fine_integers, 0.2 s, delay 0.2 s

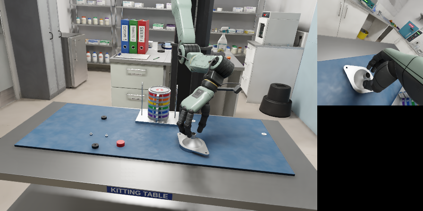R 570 418 78, 0 -1 -100, 93 -37 0, 39, tips 20 27 149, 31 85 150, 8 85 150, -13 48 80. Base. Camera 1317 778 510, -75 -53 -38, -59 81 4
56971,41797,7795,25967,17626,-72,3910,1965,2710,14886,3053,8517,15029,823,8542,14985,-1337,4832,7983,0,0,0

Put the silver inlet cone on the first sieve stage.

56979,41816,6579,25974,17628,-31,3886,1980,2698,14888,3049,8513,15031,817,8495,14996,-1337,4779,7945,-8,0,-6
